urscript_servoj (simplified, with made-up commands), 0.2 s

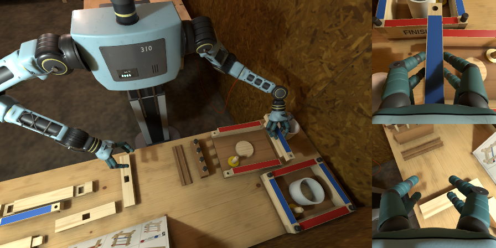R joints -3 80 -51 132 54 -17 73, 295 -147 152, 29 64 -71, 91 -42 0, 56, tips 19 -36 131, 19 35 131, -19 35 131, -19 -36 131. L joints -25 34 44 80 78 -57 31, 365 608 135, 70 -6 -71, -7 -100 1, 25, tips 19 21 130, 19 -19 131, -19 -20 131, -19 21 131. Torso joints 837. Base. Camera 603 17 906, -47 17 -86, 27 96 4
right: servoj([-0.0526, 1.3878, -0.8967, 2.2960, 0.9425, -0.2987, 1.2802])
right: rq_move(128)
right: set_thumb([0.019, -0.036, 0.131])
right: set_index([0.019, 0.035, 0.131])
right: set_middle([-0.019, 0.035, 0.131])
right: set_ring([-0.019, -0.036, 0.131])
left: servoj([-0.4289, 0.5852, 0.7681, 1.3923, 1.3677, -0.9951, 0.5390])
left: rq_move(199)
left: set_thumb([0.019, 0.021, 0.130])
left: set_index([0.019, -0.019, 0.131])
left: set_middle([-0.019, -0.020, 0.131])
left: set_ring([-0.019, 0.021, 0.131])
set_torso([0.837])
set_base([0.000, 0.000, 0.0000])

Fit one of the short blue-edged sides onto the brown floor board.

right: servoj([-0.0529, 1.3881, -0.8973, 2.2956, 0.9431, -0.2976, 1.2792])
right: rq_move(127)
right: set_middle([-0.019, 0.036, 0.131])
right: set_ring([-0.019, -0.035, 0.131])
left: servoj([-0.3690, 0.5663, 0.7240, 1.2738, 1.3732, -0.9481, 0.4389])
left: rq_move(232)
left: set_thumb([0.019, 0.012, 0.127])
left: set_index([0.019, -0.004, 0.125])
left: set_middle([-0.019, -0.003, 0.125])
left: set_ring([-0.019, 0.004, 0.125])
